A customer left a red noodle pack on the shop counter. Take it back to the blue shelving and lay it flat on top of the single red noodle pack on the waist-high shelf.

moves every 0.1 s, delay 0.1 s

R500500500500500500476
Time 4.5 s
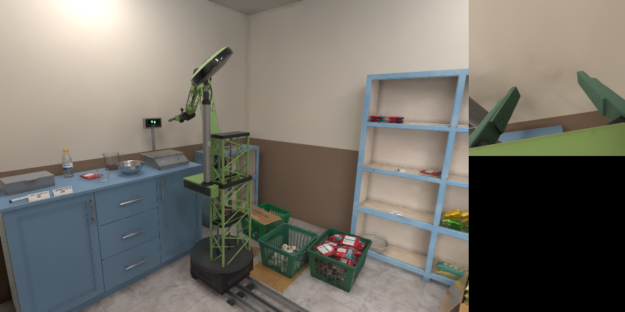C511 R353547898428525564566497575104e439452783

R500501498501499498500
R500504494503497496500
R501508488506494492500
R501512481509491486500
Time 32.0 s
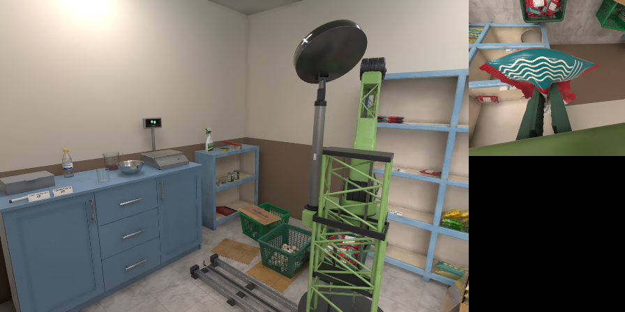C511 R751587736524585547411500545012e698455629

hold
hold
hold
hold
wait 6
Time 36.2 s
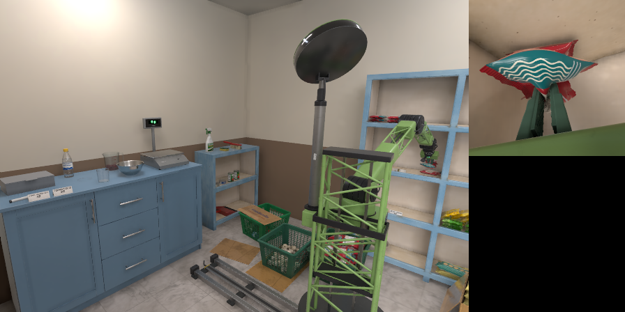C511 R903623758552574543437500578012e787538664

R521519519
R512518512
R506518507
R502516503
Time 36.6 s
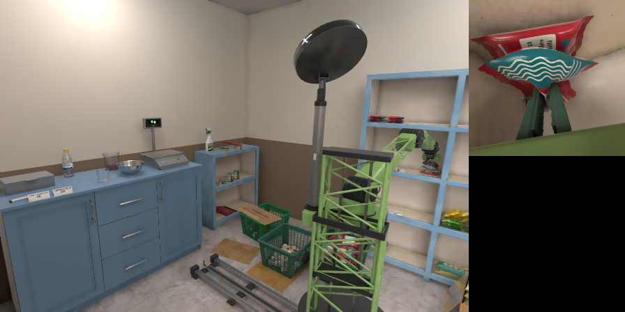C511 R915630767553573543437500577012e794559669

R501512502
R501507501
hold
R500501500
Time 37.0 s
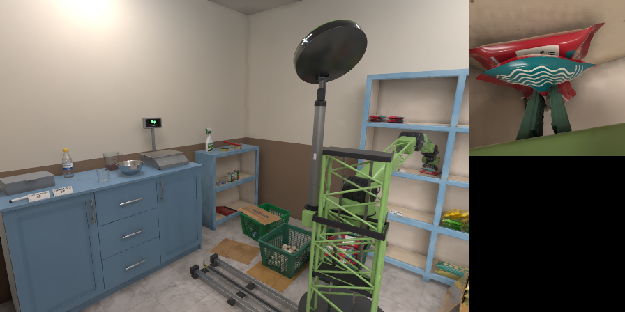C511 R916636769553572544437500577012e795563670

hold
hold
hold
R500500500500500499514
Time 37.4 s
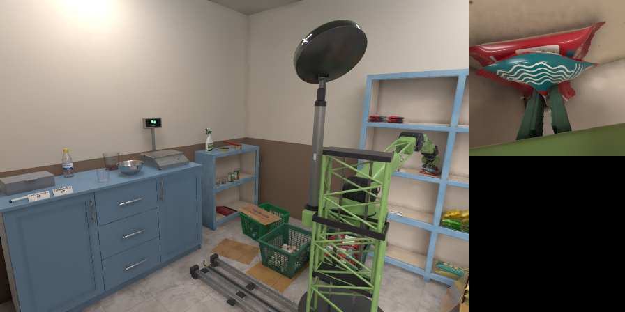C511 R916636769553572544437500577012e795563670

hold
hold
hold
hold
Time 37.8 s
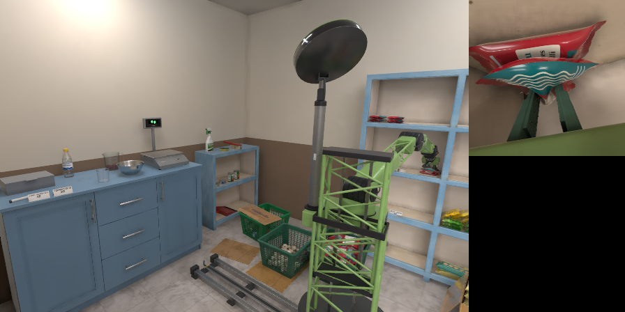C511 R916636769554572544437500577026e795563670

hold
R499496500
R499491499501500500500
R498484498
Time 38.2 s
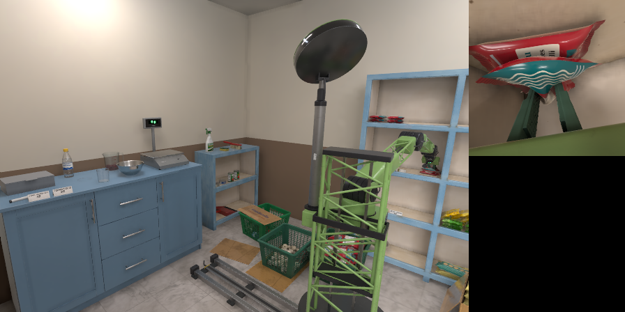C511 R916635769554572544437500577026e795562670

R498479497501500499500
R496476497501500498500
R496477497
R497483498
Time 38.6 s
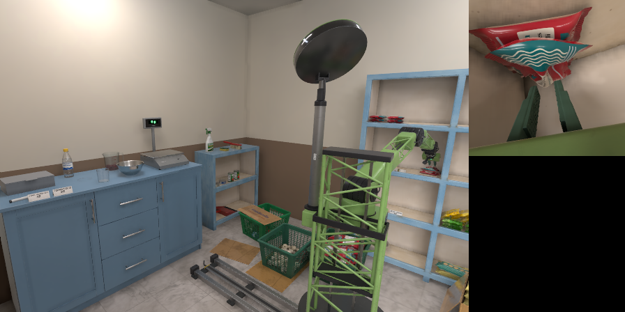C511 R915628768555570545437500577026e793555669

R498488498501500500500
hold
R500497500
hold
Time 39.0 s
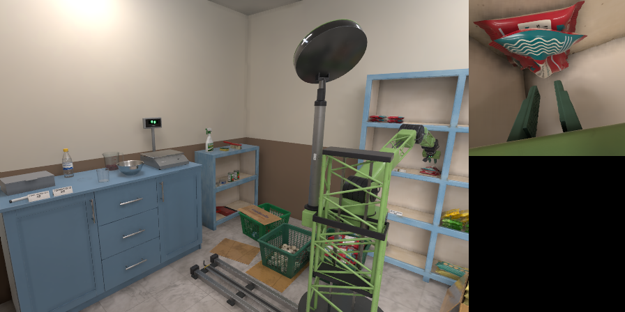C511 R914622767555570546437499578026e792550667

hold
hold
hold
R496499496499500500540
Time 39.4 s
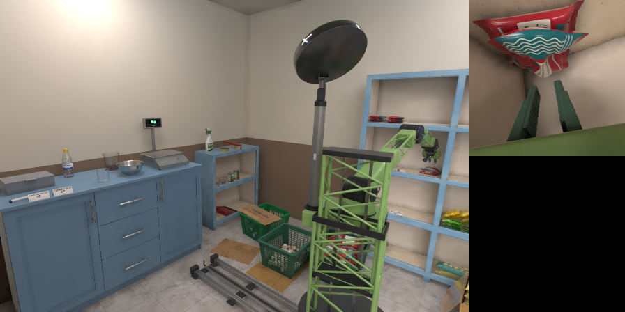C511 R914622767555570546437499577026e792550668

R490497491499500500540
R480493484499500501540
R471493477499500502500
R464492471498500502500
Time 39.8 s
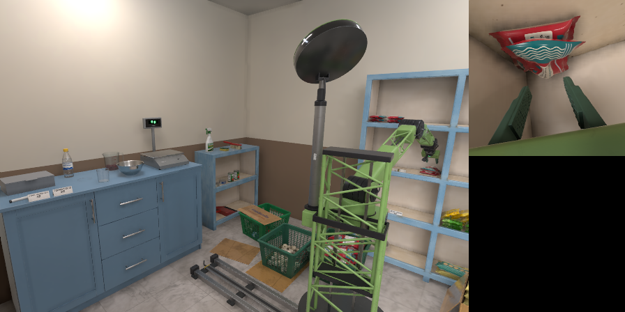C511 R908620762555570545437500577063e789542665

R460492467498500503500
R458493466498500503500
R459493465497500503500
R462495468497500503500
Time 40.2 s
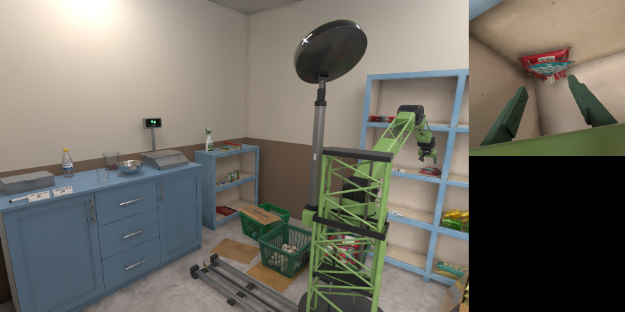C511 R891617748553573543437500578070e779520658

R467496473
R476498481499500502500
R485499488
R494501494499500501500
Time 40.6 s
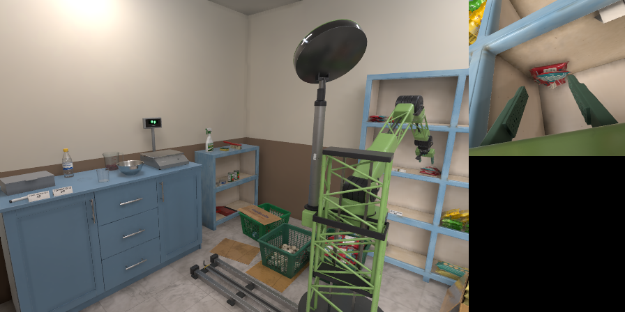C511 R878615738551575542437500577070e771505651

hold
hold
hold
hold
hold
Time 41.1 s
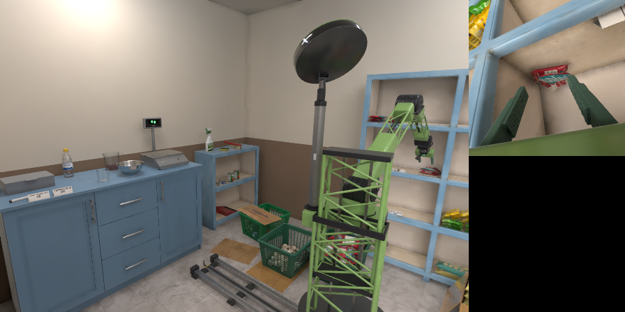C511 R877615737551575542437500578070e770504650

R500499501
hold
R500500501
hold
hold
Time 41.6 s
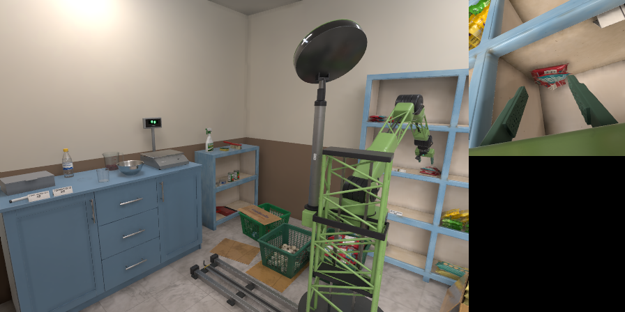C511 R877615738551575542437500578070e770504651

hold
hold
hold
hold
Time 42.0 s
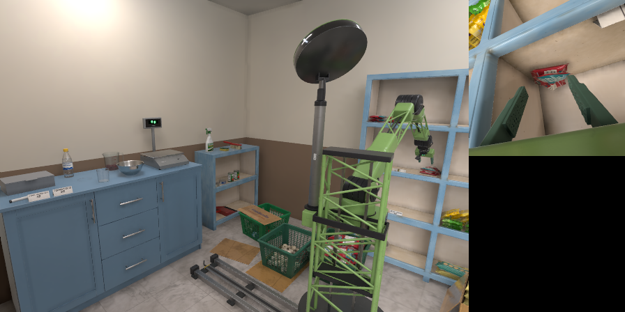C511 R877615738551575542437500578070e770504651

hold
hold
hold
hold
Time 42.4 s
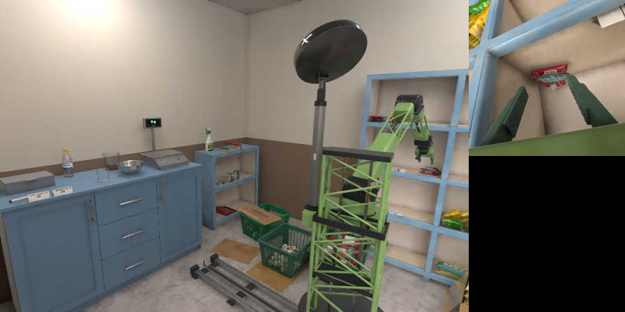C511 R877615738551575542437500578070e770504651

done
